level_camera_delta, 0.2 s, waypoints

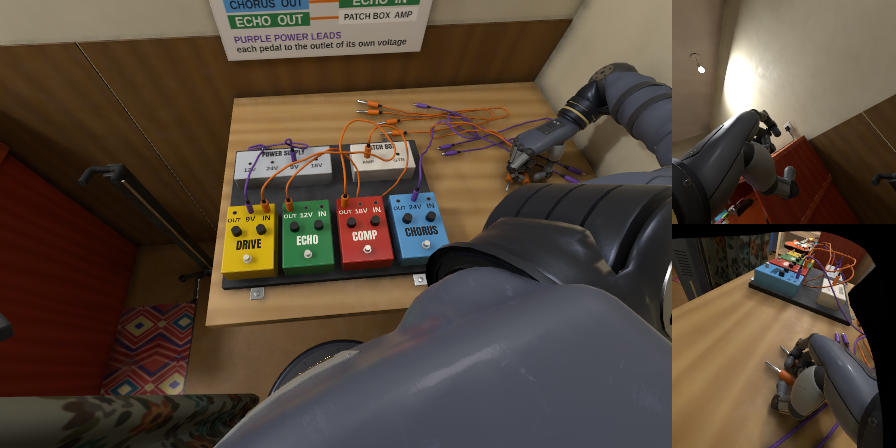R 423 526 408, 1 92 -38, -99 -3 -11, 12, tips 17 27 106, 18 64 106, 7 44 74, -10 40 67, -21 39 59. L -505 304 155, -50 50 71, 29 86 -41, 33, tips 16 -14 110, 15 -80 110, 6 -43 74, -10 -40 66, -21 -39 60. Base. Head -35 60. Camera 530, 0 87 49, 100 0 0

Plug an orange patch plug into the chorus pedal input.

R503511498499500497503t500500500i498507504m500500500r500500500l500500500 L501500502500500500499t500500500i500500500m500500500r500500499l500500500 B500500500
